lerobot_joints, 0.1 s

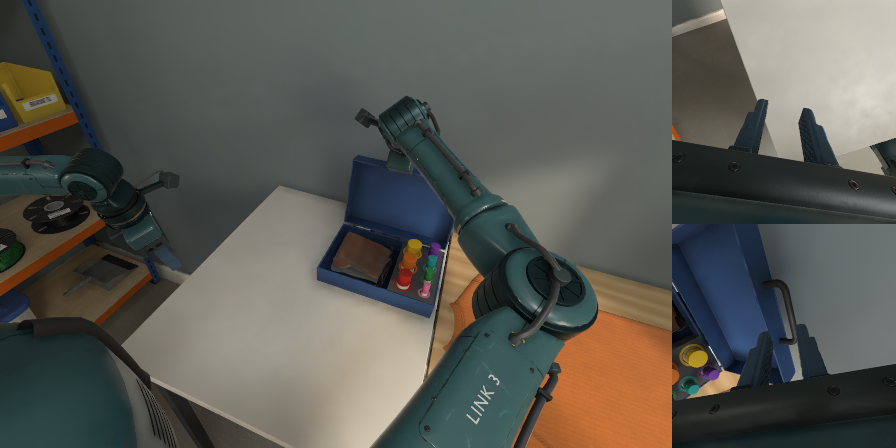R joints 96 27 -83 69 55 -64 -42, 727 -174 280, 78 -2 -62, 62 -1 78, 26. L joints 93 63 -89 131 84 -80 37, 388 200 137, 23 -13 -97, -51 -86 -1, 35. Torso joints 363. Base. Camera 78 -235 605, 73 24 -64, 35 -93 5
{"right_j1.pos": 96.2, "right_j2.pos": 27.3, "right_j3.pos": -83.0, "right_j4.pos": 69.1, "right_j5.pos": 55.0, "right_j6.pos": -64.0, "right_j7.pos": -41.7, "right_grip.pos": 24, "left_j1.pos": 92.7, "left_j2.pos": 63.2, "left_j3.pos": -88.6, "left_j4.pos": 130.7, "left_j5.pos": 84.0, "left_j6.pos": -80.2, "left_j7.pos": 37.2, "left_grip.pos": 32, "t1.pos": 363.0, "forward.pos": 0.0, "left.pos": 0.0, "turn_left.pos": 0.0}

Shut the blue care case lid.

{"right_j1.pos": 96.0, "right_j2.pos": 26.9, "right_j3.pos": -82.9, "right_j4.pos": 68.1, "right_j5.pos": 54.0, "right_j6.pos": -62.7, "right_j7.pos": -41.7, "right_grip.pos": 24, "left_j1.pos": 92.7, "left_j2.pos": 63.2, "left_j3.pos": -88.6, "left_j4.pos": 130.7, "left_j5.pos": 84.0, "left_j6.pos": -80.2, "left_j7.pos": 37.2, "left_grip.pos": 32, "t1.pos": 363.0, "forward.pos": -0.1, "left.pos": 0.2, "turn_left.pos": 0.0}
